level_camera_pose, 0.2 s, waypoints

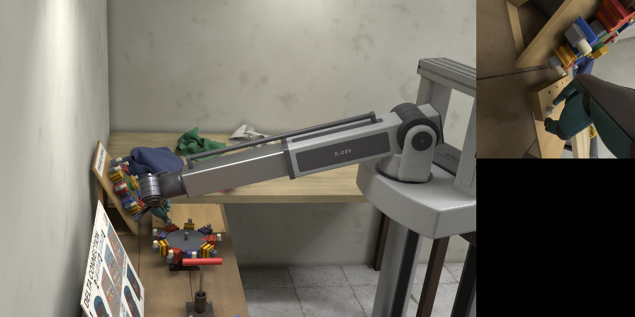R -170 947 1648, 49 83 27, -53 3 85, 13, tips 15 25 122, 15 70 123, 6 36 87, -8 31 78, -18 32 70. Base. Camera 986, 3 40 92, 100 -7 0
R457737662549583527447503585013t500500500i500500500m500500500r500500500l500500500 B500500500

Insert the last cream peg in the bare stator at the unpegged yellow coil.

R458734662547585525450503586004t501504500i501494500m500499500r500500499
